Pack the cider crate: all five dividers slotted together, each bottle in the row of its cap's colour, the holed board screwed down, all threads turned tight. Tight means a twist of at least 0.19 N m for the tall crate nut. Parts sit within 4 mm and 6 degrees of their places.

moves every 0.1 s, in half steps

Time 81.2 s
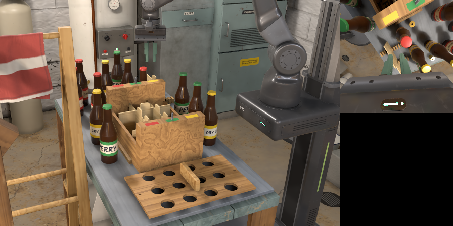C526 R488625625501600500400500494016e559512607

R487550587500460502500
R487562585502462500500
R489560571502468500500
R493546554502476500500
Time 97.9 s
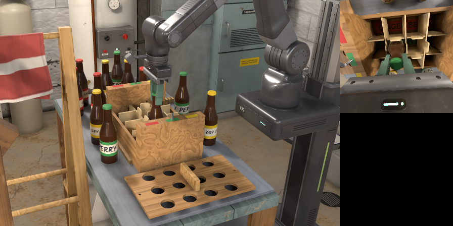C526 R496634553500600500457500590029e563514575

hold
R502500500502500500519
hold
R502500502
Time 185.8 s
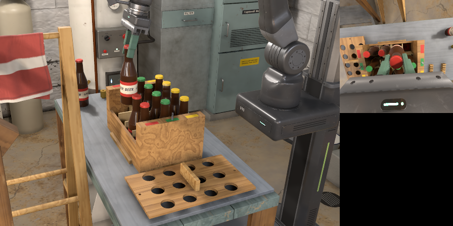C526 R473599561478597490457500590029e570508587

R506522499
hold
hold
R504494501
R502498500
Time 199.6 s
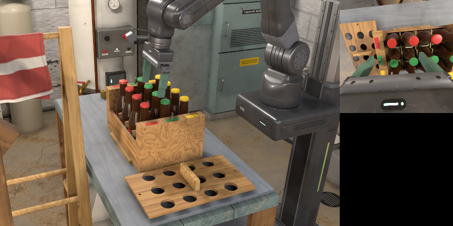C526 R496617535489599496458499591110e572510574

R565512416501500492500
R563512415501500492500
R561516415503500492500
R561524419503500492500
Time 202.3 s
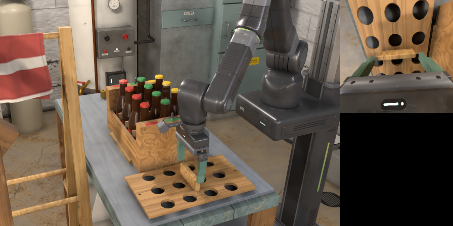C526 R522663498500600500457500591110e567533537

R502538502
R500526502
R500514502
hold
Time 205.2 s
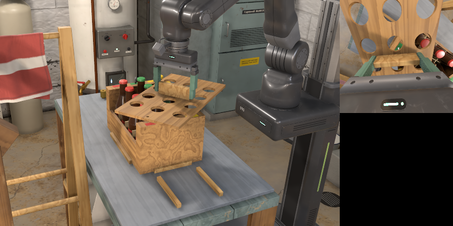C526 R510614524500600499411500546100e577510571

R477484558502462500500
R477484556500462500500
R477484556500462502500
R477484558500462502500
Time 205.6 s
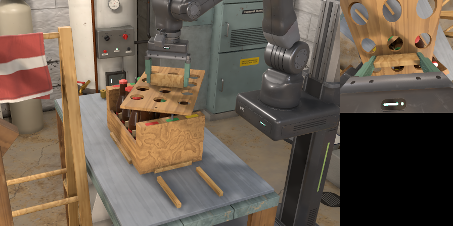C526 R504611537500600500401500515100e576508576

R475484557500462500500
R475484555500462500500
R475486555500462500500
R477486556502462500500
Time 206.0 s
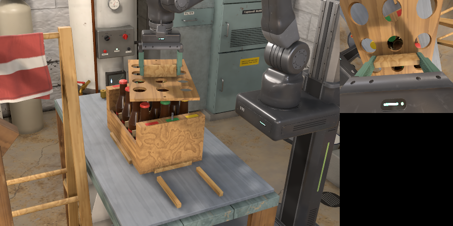C526 R498608549500600499401500486100e575508581

R477490556502464500500
R479516552500466502500
R482546544500470502500
R490556529500480500500
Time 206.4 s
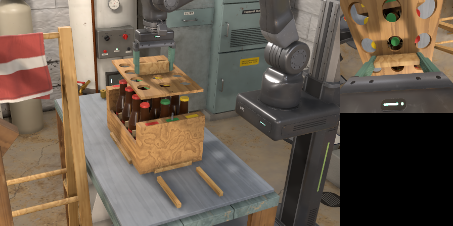C526 R493612560500600500408500461100e571508583

R497546512
R501526504
hold
hold
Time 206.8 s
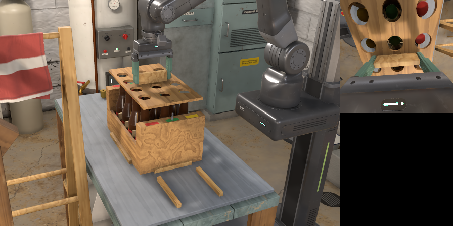C526 R493619561500600500409500458100e568510582

hold
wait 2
R502498498
hold
hold
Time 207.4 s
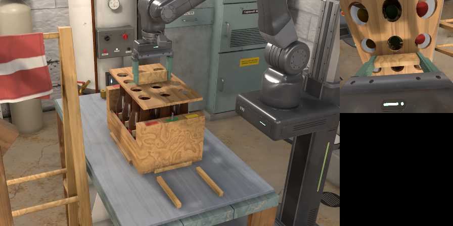C526 R493619561500600500409500458100e568510582

hold
R502510500
R502522500
R502528500
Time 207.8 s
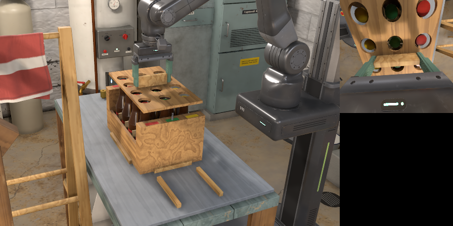C526 R493622561500600500409500458100e567511581

R502528500
R504524501
R504522501
R502520500
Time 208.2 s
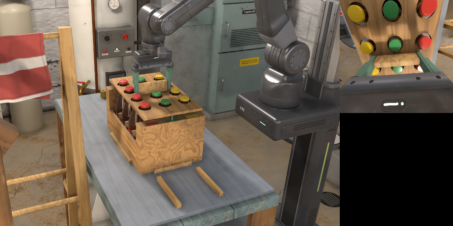C526 R493628561500600500409500458100e564512580

R502520500
R502520502
R502518502
hold
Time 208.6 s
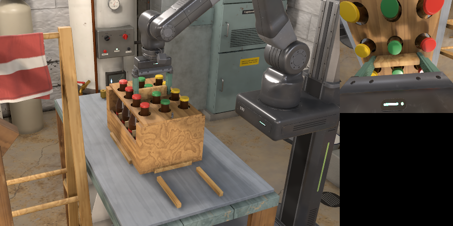C526 R493632561500600500409500458100e562514579

R502502500
hold
hold
R502502500500498500510
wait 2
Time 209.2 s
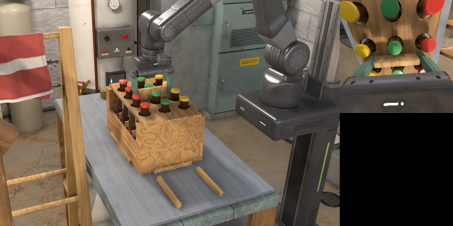C526 R493633561500600500409500457110e561514579

hold
R502494502
R502470502
R501444504500502500460
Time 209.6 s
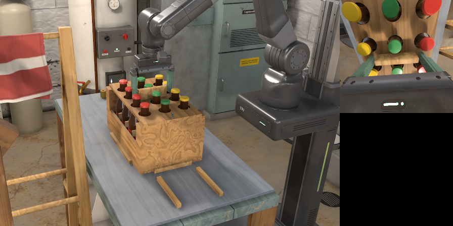C526 R493629561500600500410500457110e562513579

R494418513500504500460
R484412528500508500460
R467442556500514500500
R453484583500520500500
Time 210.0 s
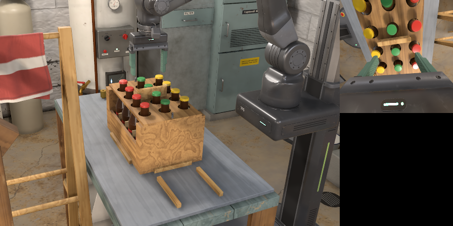C526 R488615570500600500406500465080e567510585

R446514594500524500460
R446526594502524500468
R446532594502524500500
R446534594500524500500
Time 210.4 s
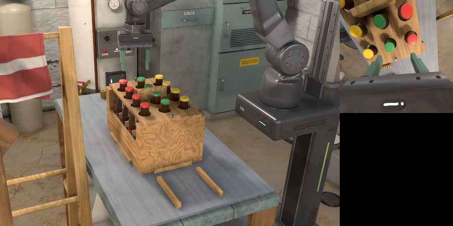C526 R477620587500600500402500480070e557514590

R448538592500524502500
R448542590502524502500
R451546586502522502500
R451552585500522500500
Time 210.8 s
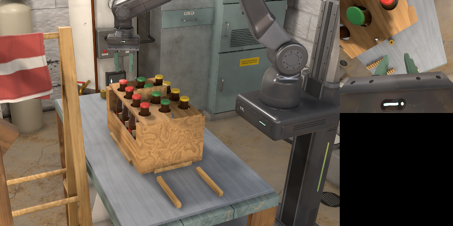C526 R464631609500600500400500499038e544522598

R451556583500522500500
R453558583502520500500
R453558581502520502500
R453558581500522502500
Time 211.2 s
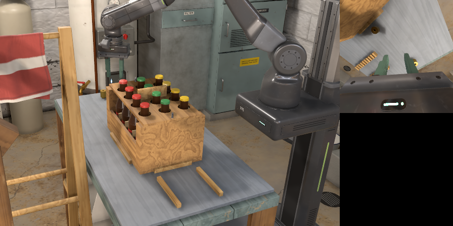C526 R453643627500600500401500515038e531533606

R453560581500522502500
R453560581502520502500
R454558579502520500500
R456554573500520500500
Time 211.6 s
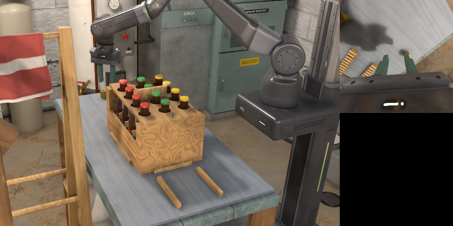C526 R443656644501600500405501530038e519549616

R466544560500516502500
R479528542502512502500
R490512519
hold
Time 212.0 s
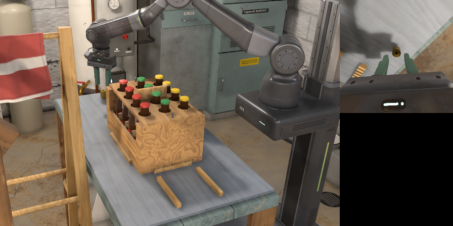C526 R438662651500600500407500537038e514559621

R502498500
hold
R502500500
R502514498
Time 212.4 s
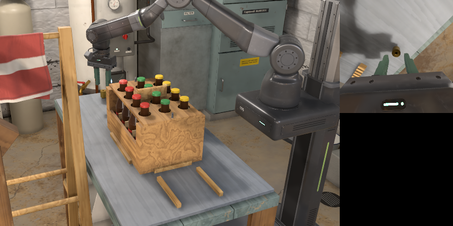C526 R438663652500600500407500537038e514559621

R502532498
R502542498
R502544498
R502536498
